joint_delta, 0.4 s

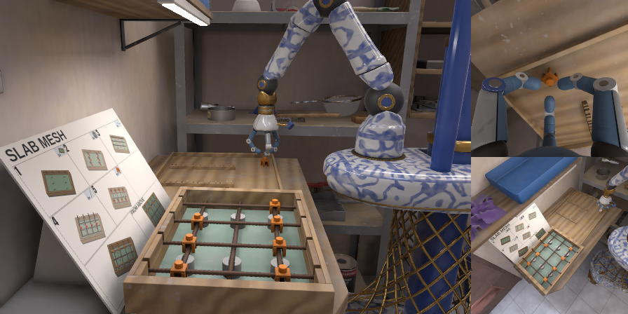R joints 11 26 -15 122 12 32 -74, 409 -153 49, 0 0 -100, 78 63 0, 30, tips 0 -24 132, 20 11 132, -19 11 132. Torso joints 527. Base. Camera 454 1145 390, 5 -96 -26, -100 -5 1

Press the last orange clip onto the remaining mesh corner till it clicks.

R500508502503505488504492t500505500i496498500m504498500 B500500500
